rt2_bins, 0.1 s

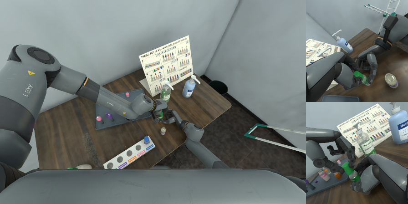R 453 -54 38, 8 91 -40, 100 -9 0, 28, tips 17 23 123, 25 67 124, 6 67 124, -13 40 67. L 449 -48 93, -1 -2 -100, -64 77 -1, 14, tips 17 -32 123, 25 -62 124, 6 -64 124, -14 -43 56. Base. Head 0 57. Camera 119 0 727, 55 0 -84, 0 -100 0

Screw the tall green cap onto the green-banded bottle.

0 128 128 128 128 128 128 187 128 126 128 128 128 128 128 127 128 128 128 128 128 128 128 128 128 122 255 128 128 128 128 128 128 128 128 128 128 128 128 128 128 128 128 128
